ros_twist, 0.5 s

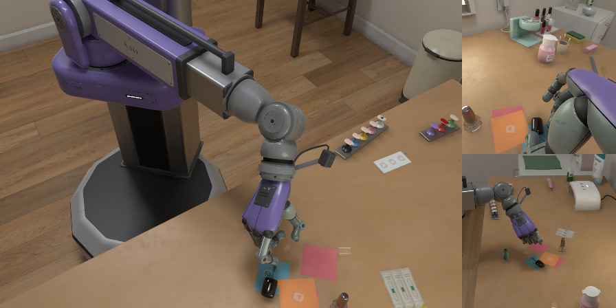R 484 530 103, 21 42 -88, 89 -46 0, 27, tips 16 16 107, 16 80 106, 7 36 86, -9 31 78, -18 32 70. Camera 860 510 766, -65 -14 -74, -22 97 1

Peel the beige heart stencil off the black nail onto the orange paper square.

finished: true
